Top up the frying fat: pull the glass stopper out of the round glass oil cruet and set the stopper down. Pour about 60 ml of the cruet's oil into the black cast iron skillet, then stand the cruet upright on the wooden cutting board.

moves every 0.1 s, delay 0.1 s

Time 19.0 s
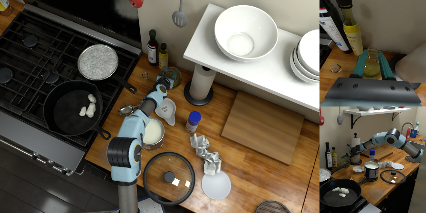C570 R515812420528556578594501465032e471732297

hold
hold
hold
hold
hold
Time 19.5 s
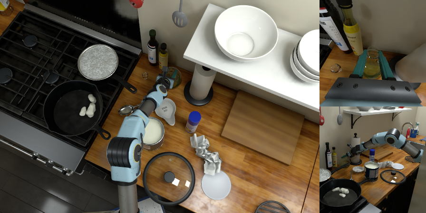C570 R515812420528556578594501465032e471732297

Re495502501
hold
Re493503501
Re492504501
Re491504501
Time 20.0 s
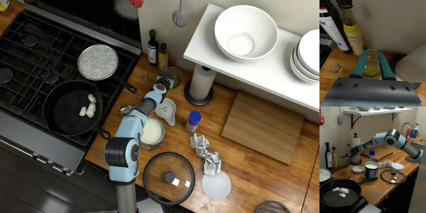C570 R515812420528556578594501466032e468733297

R500496500
R499493499
R498484497500499500500
R495475494500497500500
R489464490500495500500
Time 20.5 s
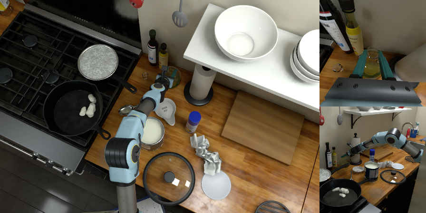C570 R514806419527556578594500467032e472728294

R480460487500494500500
R471457486501493500500
R463460487501493501500
R458462490501492500500
R457464494501492498500
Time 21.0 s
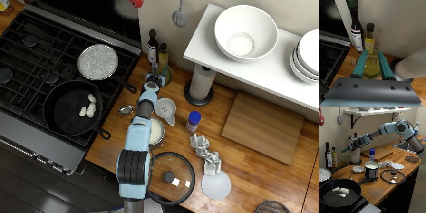C570 R498785412518556581598500479032e482711280

R453467497501490496500
R452470499502489494500
R451474499503488492500
R450478498503487490500
R454482496503487488500
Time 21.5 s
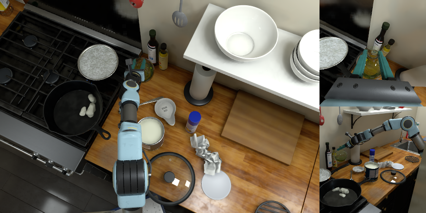C570 R472771411508551586599487499032e478705274

R456487494504487487500
R457491491505487486500e479494492
R459494489504487486500
R463499488504488486500
R463501487505488485500
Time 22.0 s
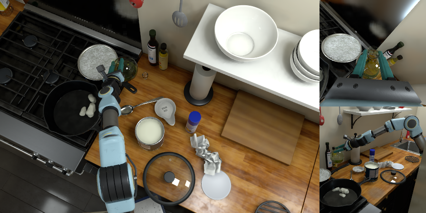C570 R449767406500543590590461519032e469702270

R464502486505488485500
R466503485505488485500
R468506485505489485500
R469508485505489485500
R470509485505489485500
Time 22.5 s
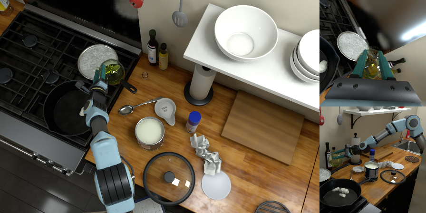C570 R430771399492536593570435531032e468702269

R472509486506490485500
R473510486506490484500
R475512486506490484500
R475513486506490484500
R477514486506490484500e486505503
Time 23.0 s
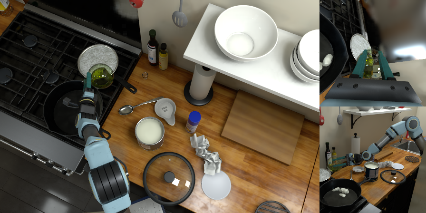C570 R415778391484529594541415533032e463704271

R478513487507491484500
R480514488507491484500
R481517488507491484500
R483517489507491485500
R485516490506492486500
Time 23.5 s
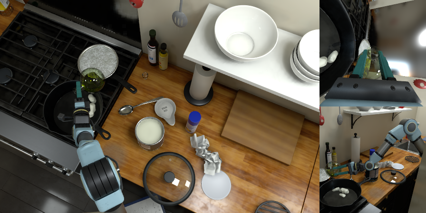C570 R404787385475523594509404526032e456708274

R488513492506494488500
R492509494505496491500
R495506496503497494500
hold
R500499499
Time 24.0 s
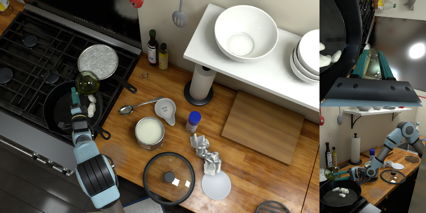C570 R399793382471521594494402520032e453711276

R500498499501500499500
hold
hold
hold
hold
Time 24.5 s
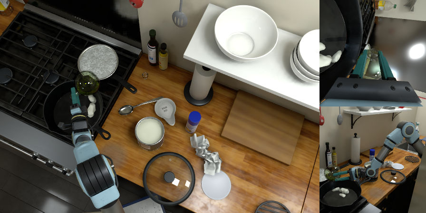C570 R399793382471521594493402520032e452711276

hold
R501498499502500499500
hold
hold
hold
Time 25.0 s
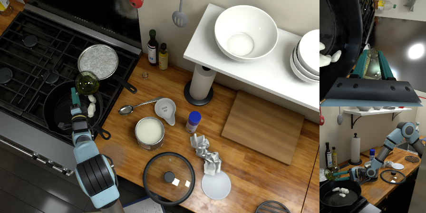C570 R399793382471520594493402519032e452711276

hold
hold
hold
hold
hold
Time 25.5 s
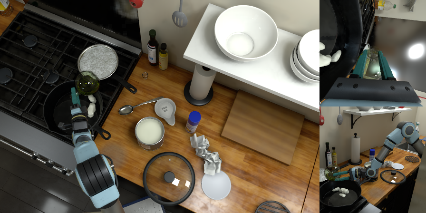C570 R399793382471520594493402519032e452711276

hold
hold
hold
R501499500502500499500
R501499500503500498500
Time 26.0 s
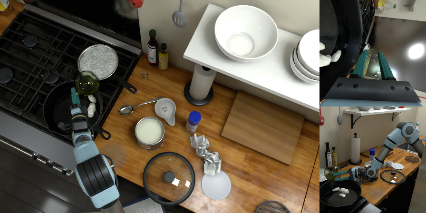C570 R400793382471519594493402518032e452712276

R501501499506500496500
R501502499508500494500
R501503499509500492500
R501501499510500492500
R501500499511499492500
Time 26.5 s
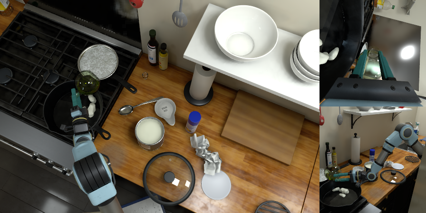C570 R400795382473510596482402505032e448716279

R501497500511499491500
R500495500509500492500e496507505
R499494499508500494500e502506506
R500494499506500495500e503504505
R501495500505500496500e500502502
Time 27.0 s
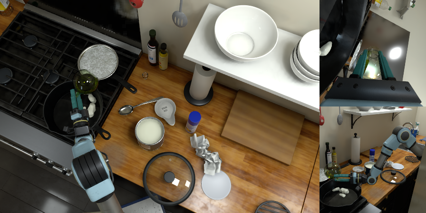C570 R400793382473499596470405490032e447719282

R501495500
R501497499502500499500
R500496499502500499500
R500497499502500498500
R500497500
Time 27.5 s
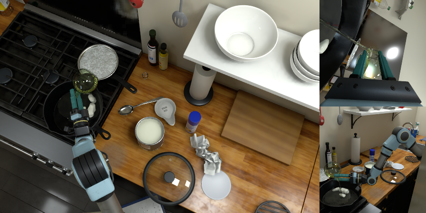C570 R400792382473496596467406487032e446720282

R501496500502500499500
R501496499
R500497499502500499500
R500496499502500499500
R500496499502500498500
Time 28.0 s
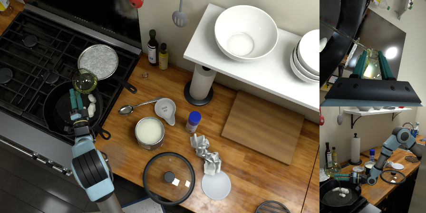C570 R400791382473494596466407485032e446720282

R500496499
R500497500502500499500
R501496500502500499500
hold
R500496499502500499500
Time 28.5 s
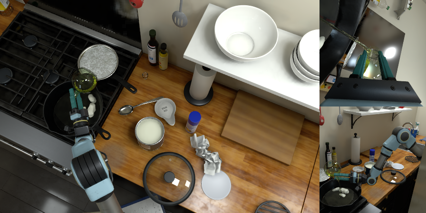C570 R400790382473493596465408484032e446719282

R500496499502500498500
hold
R501496499502500499500
hold
R500499500500500500500
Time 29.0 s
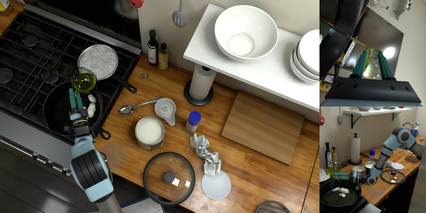C570 R400789382473492596463409482032e445719281

R500503500497500502500
R501506499495500505500
R502509499491500508500
R501509499489500510500
R501505500488500511500
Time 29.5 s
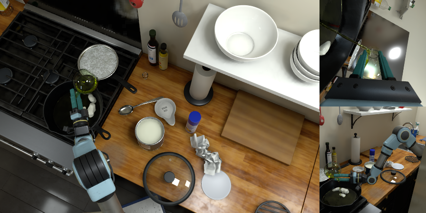C570 R400794382473503596475403496032e449718282

R500500499487500511500
R501494499488500509500
R501493499490500507500
R501494499494500506500
R501495499497501504500
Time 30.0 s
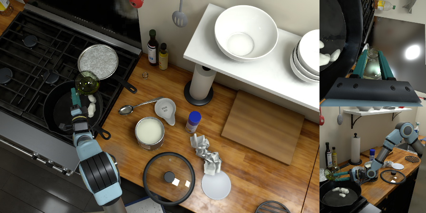C570 R400793382471518594492402517032e455712278

hold
hold
hold
hold
hold
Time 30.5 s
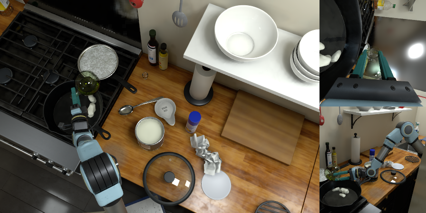C570 R400792382471519594493402518032e455712278

hold
R501498500
hold
hold
hold
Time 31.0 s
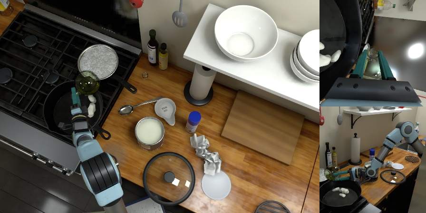C570 R400792382471519594493402518032e455712278

hold
hold
hold
hold
R503496499499500501500
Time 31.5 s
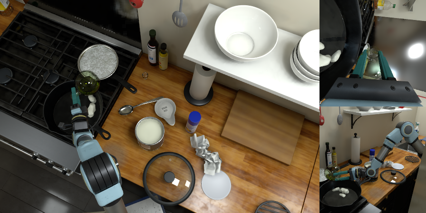C570 R400792382471519594493402518032e455712278

R506493499498501503500
R511487499496503506500
R515483499494504509500
R519479499493505512500
R522478500492506514500
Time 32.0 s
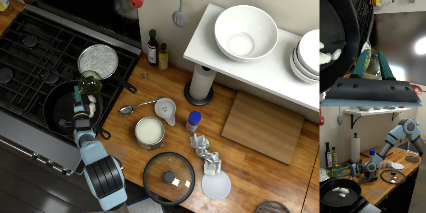C570 R406786382473526593509405529032e462706273

R524478500492507514500
R525479499492507514500
R527480499492507514500
R529481500492507514500
R530482500493507514500
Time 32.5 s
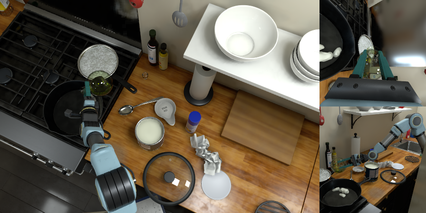C570 R420776382476535591539418542032e472698264

R531483500493508514500
R532484500493509514500
R534484500493509514500
R535485500494509514500
R537486499494509514500
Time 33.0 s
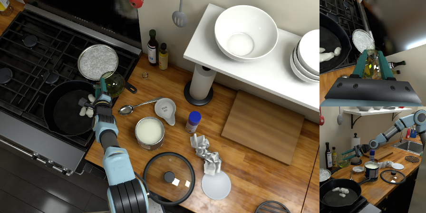C570 R438768383479542588566440544032e481694256

R539487499494510513500
R541488499494511513500
R542489498494511513500
R545488497494511513500
R547489497495511513500
